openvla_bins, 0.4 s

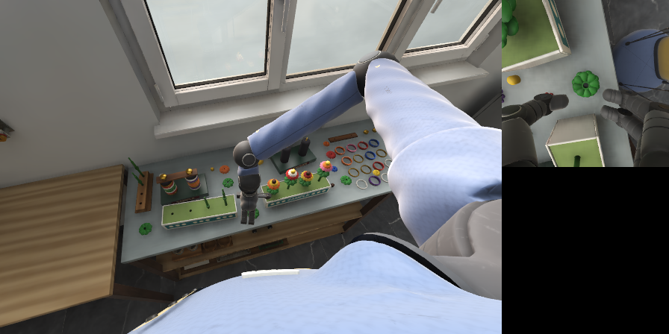R -7 192 929, -1 57 82, -9 82 -56, 52, tips 0 -38 162, 15 37 163, -15 36 163. Base. Head -15 55. Camera 1652, 0 -57 -82

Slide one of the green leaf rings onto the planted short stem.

142 140 146 128 129 129 88 128 128 128 128 128 128 128 128 128 128 128 128 128 128
